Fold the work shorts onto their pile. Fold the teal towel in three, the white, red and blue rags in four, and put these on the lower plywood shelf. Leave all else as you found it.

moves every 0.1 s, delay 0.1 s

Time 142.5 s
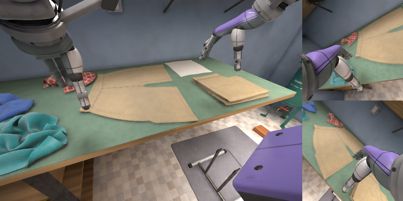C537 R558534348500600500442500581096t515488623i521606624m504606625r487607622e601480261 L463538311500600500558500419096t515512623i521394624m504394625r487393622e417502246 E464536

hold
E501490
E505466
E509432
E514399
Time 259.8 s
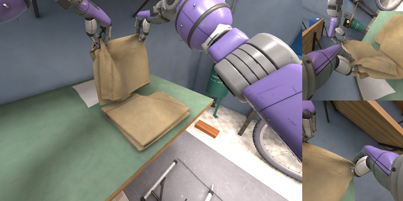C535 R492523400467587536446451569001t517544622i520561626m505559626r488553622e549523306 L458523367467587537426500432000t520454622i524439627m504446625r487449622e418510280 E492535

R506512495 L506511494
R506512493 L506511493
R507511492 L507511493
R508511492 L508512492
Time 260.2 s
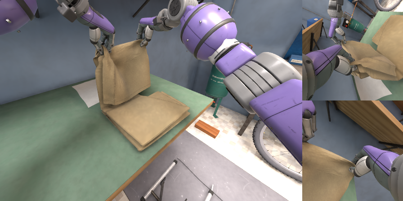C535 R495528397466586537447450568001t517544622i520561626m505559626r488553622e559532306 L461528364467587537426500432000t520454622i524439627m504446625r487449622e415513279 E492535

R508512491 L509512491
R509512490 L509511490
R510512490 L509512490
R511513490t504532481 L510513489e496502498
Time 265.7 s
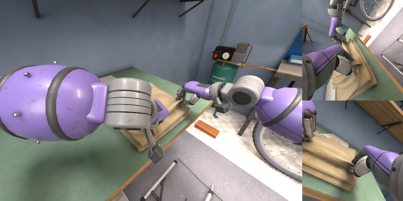C535 R536577354471590532444457570002t517543622i520561626m505559626r488553622e615558269 L502576321471590532427500431000t520454622i523439627m504447625r487450622e423531287 E492535

hold
hold
R501500500497501498500t503531483i500475489m499487494 L501501499497500498500t502469481
R502498500495501496500t503527486i500477491m499488495 L501499498495500496500t500477488i498524490m501507496r500498500
R502497500495501495500t501520491i500481493m500490496r500500499 L500498498494501495500t497495498i499513496m500501499r500495500
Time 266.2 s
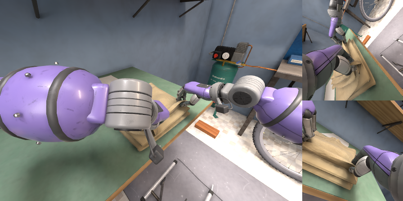C535 R536576353472591530443459572002t517543622i520561626m504559626r488553622e614557270 L502576320472591530427500432000t519453622i521439627m504447625r487450622e422531287 E492535

R502497499495500495500t499505498i500490497m501496498r500503499 L500498498494501495500t496509502i502505498m500496500r500492500
R502497498494500495500t498495501i501497499m501499499r500505500 L499498498494500495500t495511502i504504498m500494501r500492500
R502497498494500495500t498493501i501499499m500501499r500506500 L499497498494500495500t494511502i502505498
R502497498495501495500t498490501i500503499m500505500r500507500 L498498497495500495500t496512501i501499499m500491502r500494500
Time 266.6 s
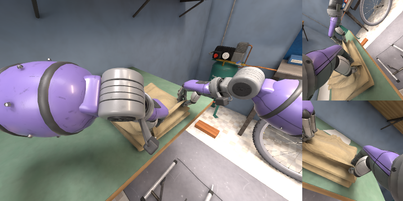C535 R537575352479595522441469575005t516538624i521559626m504558625r488557622e612556273 L503575319479595522427500432006t516463624i521440626m504443624r487443622e419532285 E492535

R503498497495500495500i500501499m500503500r500503500 L497499497495499495500i500499499m500493501r500496500
R503498496494500494500t499491500i500507500m500508500r500507500 L496500496495499496500t500509500i500493499m501488501r500492500
R504499495494500494500t500498500i500504500m500502500r500503500 L495500496495498496500t501500500i499497500m501493501r500497500
R505499495494500494500t500495500i500509500m500506500r500508500 L494500496495498495500t501503500i499492500m501489500r500493500
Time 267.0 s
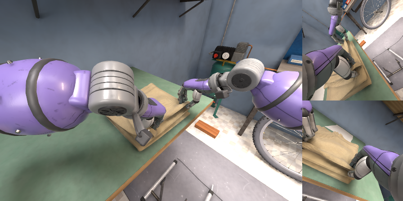C535 R539575351486598515439479577018t515529625i521562625m504563625r488562622e611554275 L502575318485598516427500432022t513473625i522437625m504436625r487437622e416533284 E492535

R505497495494500495500t501499500i500503500m500502500r500503500 L494499495496498495500t501501500r500497500
R505492494496500496500t501493500i500507500m500507500r500508500 L495494496497496496500t501507500i499491499m500488499r500492500
R506486494497500497500t500498500i500501500m500502500r500502500 L496487497497493496500t501503500i499497499m500494500r500497500
R506480494t500493500i500505500m500506500r500507500 L496479498497490496500t500507500i499493499m500492499r500493500e498487498
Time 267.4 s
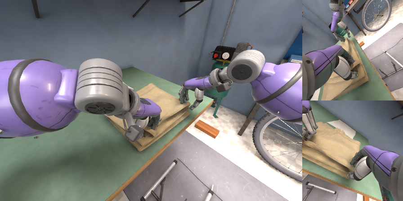C535 R541572348493600507438490578032t515524624i521571625m504570625r487571622e610551277 L499573315491599509431500428038t515477625i521425625m504423625r487429622e412534281 E492535

R504476496499500499500t500493500i500505500m500506500r500506500 L496475498498490497500t500506500i500495500m500496500r500494500
R502477498499502500500m500506500r500506500 L495476497499490498500i500498501m500501500
R501481501500503500500i500503500 L493481496500491499500i501501501m500504501
R501483502500504500500 L491484495501491500500
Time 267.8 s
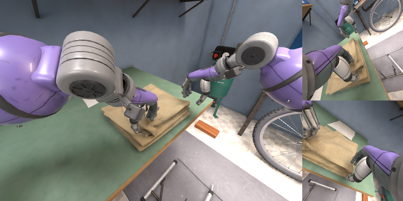C535 R543564346494600506439492579043t515518624i521576625m504576625r487577622e610549279 L498564314494600505441501419048t515482625i521420625m504418625r487423622e412529281 E492535

R502484503500504500500 L489485495501491500500i500501500
R503485503500504500500 L487485495500491500500i500501500m500501500
R504485504500503500500 L485486494500492500500
R504487504499503500500 L484488494500492500500
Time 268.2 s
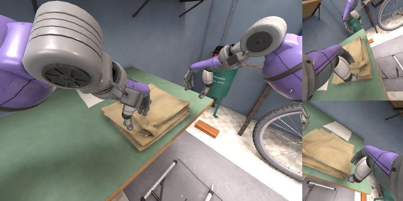C535 R544556348495600506444492583045t515517624i521577625m504577625r487578622e608545281 L492557312494600505454502411046t515483625i521422625m504422625r487422622e409524278 E492535

R504488504499504500500 L483489494500492500500
R505489505500504500500 L482491494500493500500
R505490506500503500500e500493501 L482492494501493500500e488493488
R505492505500503500500 L482493494501494500500e488493487
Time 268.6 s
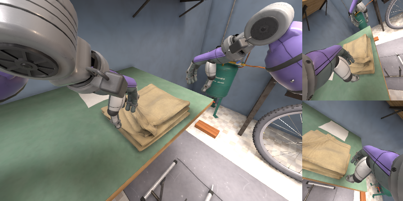C535 R546552349495600505448493585045t515517624i521577625m504577625r487578622e607544282 L486553310494600505463503407046t515483625i521423625m504422625r487422622e406522275 E492535

R505492505500503500500 L482494494500494500500
R505494505500502500500 L482495495500494499500
R505494506500502500500 L482496495500494499500
R505494506500503500500 L482497494500494500500
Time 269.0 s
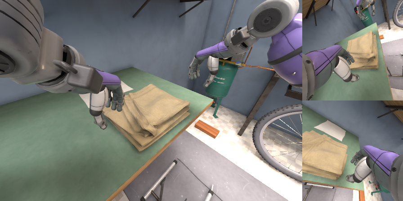C535 R548548352495600505452493587045t515517624i521577625m504577625r487578622e607541283 L477550307495600506473504404046t515483625i521423625m504422625r487422622e399521268 E492535

R504496505 L483498494500495500500
R502498503500501500500 L489498497
hold
hold
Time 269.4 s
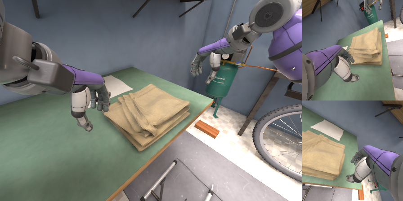C535 R550547354495600506454493588045t515517624i521577625m504577625r487578622e606541284 L471549305495600505478504402046t515483625i521423625m504422625r487422622e396521265 E492535

hold
hold
hold
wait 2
R500501495500501500500t500501500i500499500m500499500r500499500 L489501503500499500500t500499500i500501500m500501500r500501500
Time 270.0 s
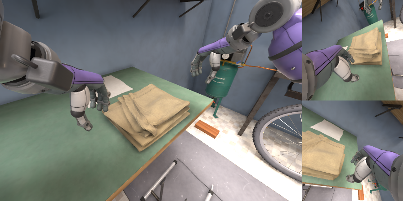C535 R549547354495600506454493588045t515517624i521577625m504577625r487578622e606541284 L471549305495600505478504403046t515483625i521423625m504422625r487422622e396521265 E492535

R501502490499502500500t500502500i500498500m500498500r500498500 L477501506t500498500i500502500m500503500r500502500
R501502487499502499500t500506500 L469500509499498499500t500494499i500503500m500502500
R502503485499502499500t500502500m500498500r500498500 L466500510498498499500t500498500i500502500m500502500r500502500
R502504484498502499500t500505500i500497500m500498500r500498500 L463501511499498498500t500495499i500503499m500502499r500503500
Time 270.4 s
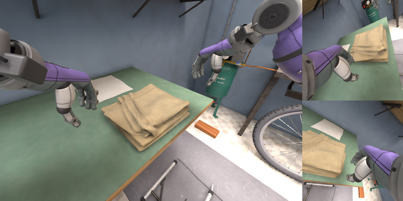C535 R550547349496600505456493590040t515520624i521575625m504575625r487576622e608541282 L462549308495600504480503402040t515480624i521425625m504425625r487424622e391524259 E492535

R502503483498502498500t501513497i500492499m500495499r500496500 L460500512499498498500t501487498i500508499m500505499r500504500e484507472
R502502482498503498500t500501500i500497500m500497500r500497500 L457500513499497499500t500499500i500501500m500501500e486505473
R503503483498503499500t500507499i500496500m500497500r500497500 L459500512499497499500t501491499i500505500m500503500r500503500
R503503484498502499500t499495501i500500501 L462501512499498499500t499505501i500499501m500501501
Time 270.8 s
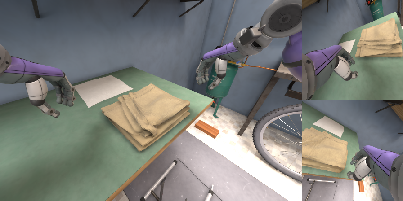C535 R551548342498600503459497591029t516527624i521570625m504571625r488572622e611541279 L445549314497600502484502401030t516473624i521429625m504428625r487428622e385527248 E492535

R502503485499502499500t500503500i500498500r500498500 L465501511499498499500t500497500i500502500m500501500r500502500
R501502487499502499500t500497501i500499500m500499500 L468501509499498499500t500489498i500507499m500504499
R501502489498501499500i500499500 L474501507t500502501i500501500m500502500
R501502494i500501500 L485500505500499500500
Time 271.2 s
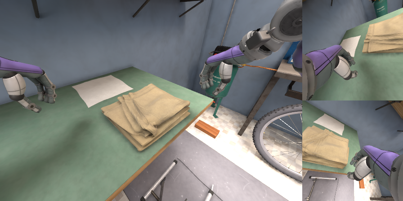C535 R551550335500600501462499593028t515526624i521569625m504570625r488570622e614540276 L429550318499600500486500401019t516467623i521435625m504431625r487430622e381529240 E492535

Ri500501500 Li500496501
hold
L500500500500500500500
L500500500
hold
B499502505
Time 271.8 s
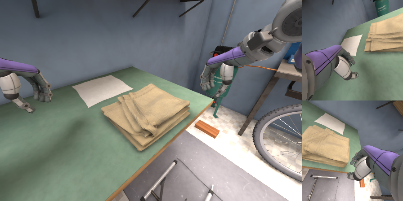C535 R552550335500600500462500593030t515525625i521570625m504570625r488570622e614540275 L428550319499600500487500401030t515475625i521431626m504431625r487430622e381529240 E492535

B497507515
B494512526
B491516536
B488520546
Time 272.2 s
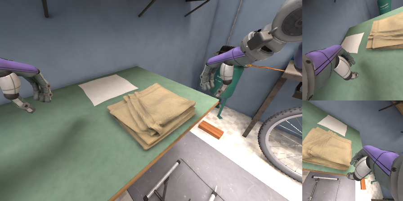C535 R552550335499600500462500593030t515525625i521570625m504570625r488570622e614540275 L428550319499600500487500401030t515475625i521431626m504431625r487430622e381529240 E492535

R500499499 B486524555
B484527563
B482530570
B481532574
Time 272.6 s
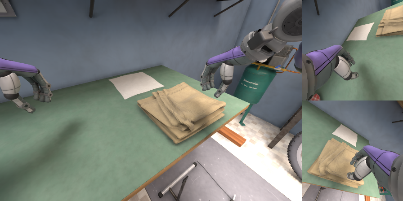C535 R552550334500600500462500593030t515525625i521570625m504570625r488570622e610540277 L428550319499600500487500401030t515475625i521431626m504431625r487430622e378529235 E492535

B480533577
B479534580
B479534580
B479534580
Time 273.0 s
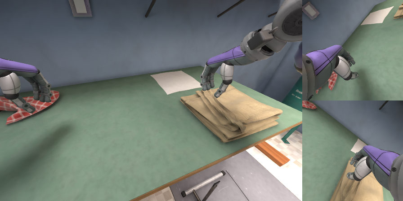C535 R552550334500600500462500593030t515525625i521570625m504570625r488570622e610540277 L428550319500600500487500401030t515475625i521431626m504431625r487430622e378529235 E492535

B480533578
B481531574
B483529569
B484527562
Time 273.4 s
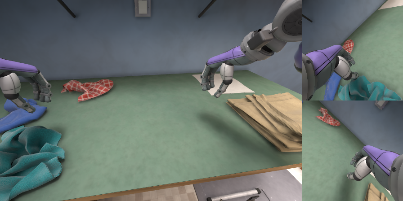C535 R552550334500600500462500593030t515525625i521570625m504570625r488570622e611540277 L428550319500600500487500401030t515475625i521431626m504431625r487430622e379530236 E492535

B486524554
B489520546
B491516537
B494511526
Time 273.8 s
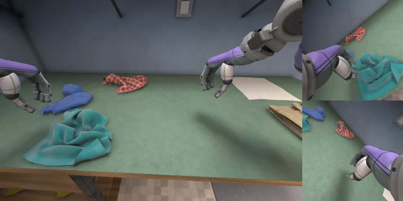C535 R552550334500600500462500593030t515525625i521570625m504570625r488570622e614540276 L428550319500600500487500401030t515475625i521431626m504431625r487430622e381530240 E492535

B497507515
hold
hold
hold
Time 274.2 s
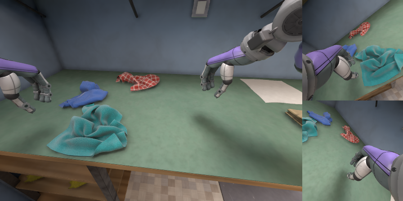C535 R552550334500600500462500593030t515525625i521570625m504570625r488570622e614540275 L428550319500600500487500401030t515475625i521431626m504431625r487430622e381530240 E492535

hold
hold
hold
E511499
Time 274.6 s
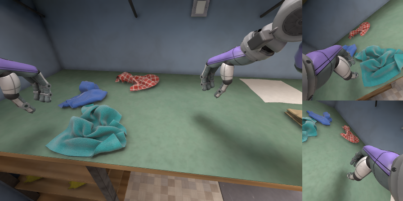C535 R552550334500600500462500593030t515525625i521570625m504570625r488570622e614540275 L428550319499600500487500401030t515475625i521431626m504431625r487430622e381530240 E492535

E535497
E569494
E602491
E628489
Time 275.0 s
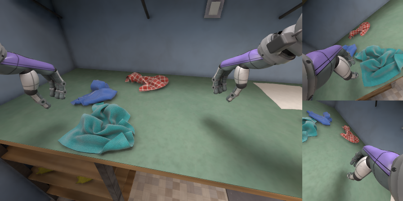C535 R563550328500600500473500596030t515525625i521570625m504570625r488570622e618540262 L438550327499600500475500403030t515475625i521431626m504431625r487430622e383530254 E499534

E640488
E638488
E622490
E594492
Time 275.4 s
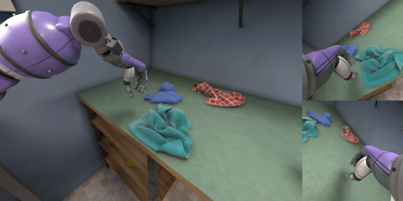C531 R609551273500600500535500594030t515525625i521570625m504570625r488570622e614541187 L508551346500600501423500436030t515475625i521431626m504431625r487430622e420531320 E535531

E557495
hold
hold
hold
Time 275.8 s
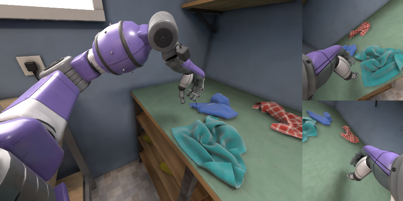C530 R616551245500600500558500582030t515525625i521570625m504570625r488570622e600542160 L536551341500600501409500458030t515475625i521431626m504431625r487430622e445531337 E549530

hold
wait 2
E498501
E482506
E453514
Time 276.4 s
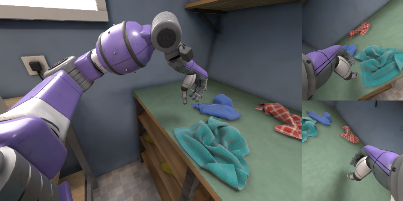C530 R616551244500600500558500581030t515525625i521570625m504570625r488570622e599542160 L537551341500600501409500458030t515475625i521431626m504431625r487430622e445531338 E550530

E419524
E392532
E382535
E391533
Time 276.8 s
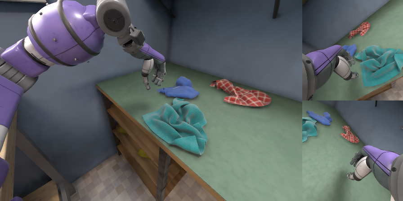C537 R602549288500600500521500598030t515525625i521570625m504570625r488570622e619540204 L491549346500600500433500426030t515475625i521431626m504431625r487430622e408529307 E527537

E417525
hold
hold
hold
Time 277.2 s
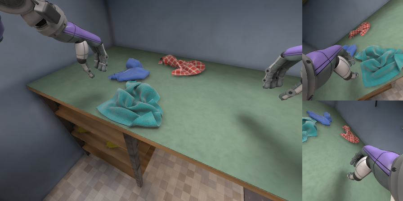C542 R582547314500600500493500600030t515525625i521570625m504570625r488570622e622538239 L459547339499600500456500410030t515475625i521431626m504431625r487430622e390527278 E510542

hold
hold
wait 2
R487500500500501500500 L498501500500504500500
R473501500501502500500 L497503499500507500500
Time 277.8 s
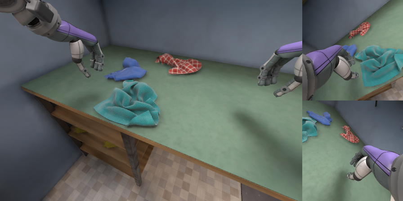C542 R581547315500600500493500600030t515525625i521570625m504570625r488570622e622538241 L458547338499600500456500410030t515475625i521431626m504431625r487430622e390527277 E510542

R465501501501502500500 L495504500500509499500
R465501501501502500500i500499500m500499500r500499500 L496505499500510499500
R463503501501502500500 L496506499501511499500
R461505501501503500500 L496508499501512500500
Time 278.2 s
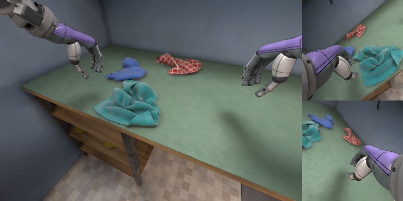C542 R566548316500600502496498600029t515525625i521569625m504569625r488570622e617539251 L457549338500600501444501417030t515475625i521431626m504431625r487430622e388529274 E510542

R457505502501503500500 L495509500500513500500
R455506502501503500500 L495510500500513499500i500501500r500501500
R453508502501503500500e475492532 L496512499501514499500
R452509502501503500500e475484529 L496514499501515499500
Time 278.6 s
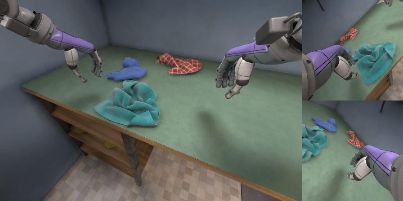C542 R548551317500600503501497600029t515525625i521569625m504569625r488569622e607538265 L455553338501600501429502429029t515475625i521431626m504431625r487430622e386531272 E510542

R453510503501503500500e472481528 L497514499500515499500
R453511504501503500500e471483527 L498515500500515499500t500499500m500501500
R456512504501503500500e470482524 L499516500500514500500
R458513503501503500500e468484522 L500516500500513500500
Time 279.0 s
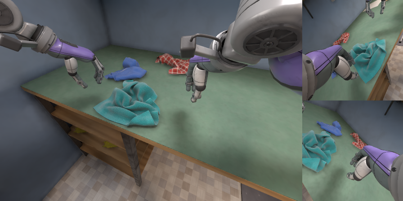C542 R527555318501600504505496600029t515525625i521569625m504569625r488569622e595530277 L454560338503600501415503447029t515475625i521432626m504431625r487431622e386533272 E510542

R462515503501503500500e468494520 L500516500500512500500
R465518503500503501500e467502518 L500517500500511500500
R467519504500503501500e470498515 L500518500500511500500
R470519504500502500500e472496512 L500517500500510500500
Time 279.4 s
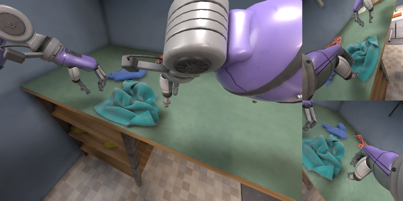C542 R511562320501600505510495599029t515525625i521569625m504569625r488569622e581528285 L454567337503600501407503463028t515474625i521432626m504432625r487431622e387535273 E510542

R474518503500502500500e475501510 L500515500500509500500
R477517502500502501500e478505508 L500514500500507500500
R486511502e485506505 L500509500500504500500
Re496503501 L500503500
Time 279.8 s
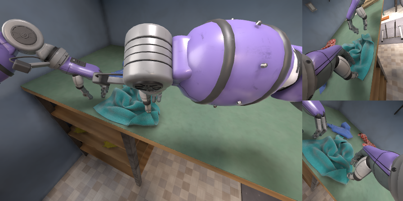C542 R501569321501600505513495599029t515525625i521569625m504569625r488569622e573528288 L454572337503600501404503474028t515474625i521432626m504432625r487431622e387536274 E510542

hold
R501499500501500500500
hold
hold
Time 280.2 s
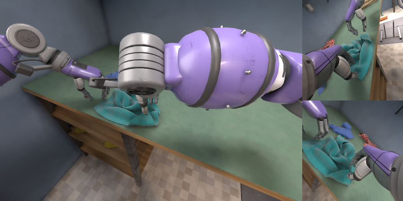C542 R500570322501600505513495599029t515525625i521569625m504569625r488569622e572530289 L454574338503600501403503475028t515474625i521432626m504432625r487431622e387537274 E510542

hold
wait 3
R501500500
hold
hold
